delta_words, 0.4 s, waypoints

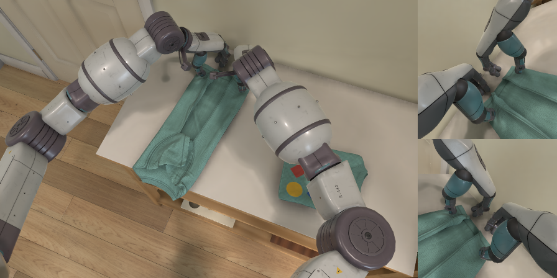R 49 938 610, -1 100 0, 5 1 100, 48, tips 21 24 153, 30 92 154, 6 92 154. L -47 939 659, 1 100 -1, -83 1 -55, 48, tips 21 -23 153, 30 -92 154, 6 -92 154. Base. Camera 1743, -5 92 40, 100 6 0

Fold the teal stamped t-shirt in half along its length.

R down 2 open 1t500500500i500501500m500500500 L down 3 close 1t501500501i500500500m500500500
